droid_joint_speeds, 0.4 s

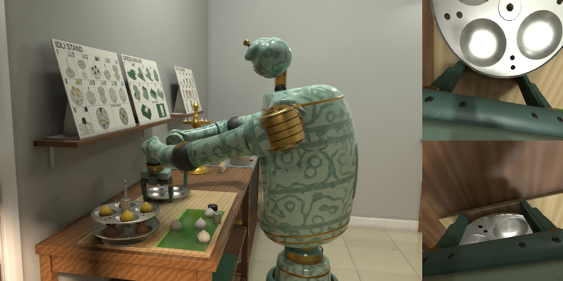R joints 83 50 -84 82 -118 90 94, 554 -301 26, 1 17 -99, -100 0 -1, 95. L joints 79 -12 -73 45 96 -98 -7, 555 -107 26, -1 -17 -99, -100 1 0, 95. Torso joints 270. Base. Camera 73 1203 448, 20 -97 -14, -98 -20 1

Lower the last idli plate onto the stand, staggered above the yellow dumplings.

[0.00, -0.02, 0.00, 0.02, -0.01, 0.00, 0.04, 0.14, 0.01, -0.06, 0.01, -0.10, -0.01, 0.02, -0.04, 0.13, 0.000, 0.000, 0.000, 0.000]
